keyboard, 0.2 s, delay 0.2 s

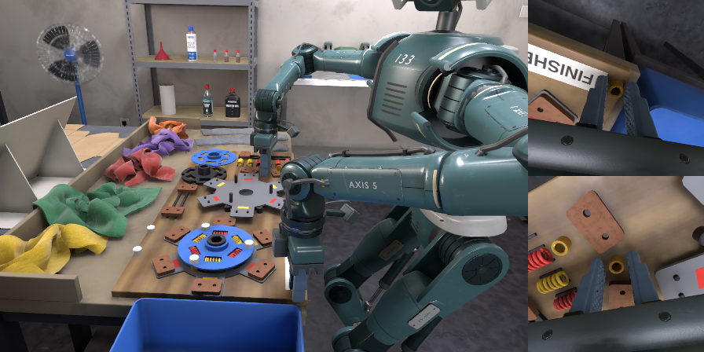R 14 425 1006, 0 100 0, -23 0 -97, 26. L 66 425 490, -1 100 0, 12 0 -99, 20. Base. Camera 455, 1 40 91, 100 -2 0

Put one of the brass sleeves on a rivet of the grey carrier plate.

R> x26 L> x20
